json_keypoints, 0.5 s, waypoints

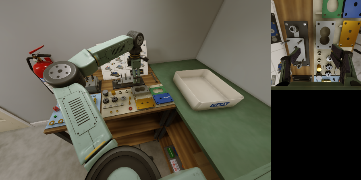R 737 -166 126, 1 0 -100, -100 7 -1, 92. Camera 234 -23 511, 68 -20 -70, -28 -96 0
{"arm": {"points": [735.9, -166.4, 246.5, 792.7, -169.9, 126.9, 680.8, -162.6, 126.1]}}

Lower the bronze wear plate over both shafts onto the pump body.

{"arm": {"points": [584.7, -189.5, 195.4, 640.3, -193.3, 75.2, 528.3, -185.9, 75.6]}}
